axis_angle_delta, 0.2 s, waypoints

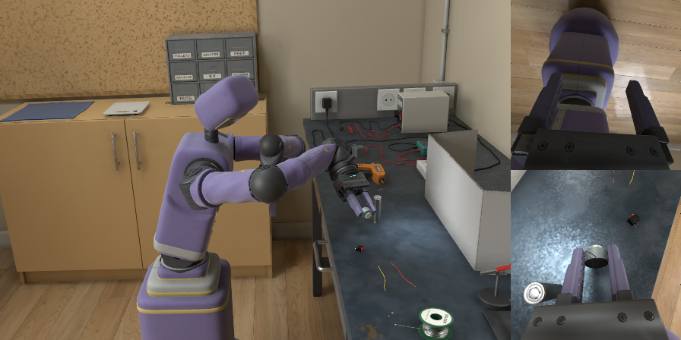R 484 -299 854, 33 -77 -55, -89 -45 9, 23. L 275 -38 756, 0 0 -100, 0 -100 0, 68. Camera 286 -1473 1382, -4 94 -34, 100 2 -4

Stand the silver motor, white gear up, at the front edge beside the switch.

right position: -1.6 0.9 -0.9; rotation: -0.35 -0.36 -0.86 13.3; gripper: 1.9
left position: 0.0 0.0 0.0; rotation: -0.69 -0.72 -0.03 0.1
